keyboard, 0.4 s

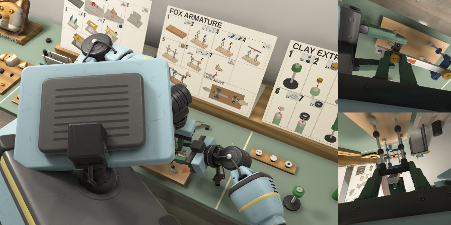R 0 873 588, -80 40 44, -48 0 -88, 53. L -2 847 589, 0 100 -1, -94 0 35, 19. Base. Camera 991, -2 76 65, 100 3 0

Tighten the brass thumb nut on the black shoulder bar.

R> x10 L> w1 i1 e47 x6
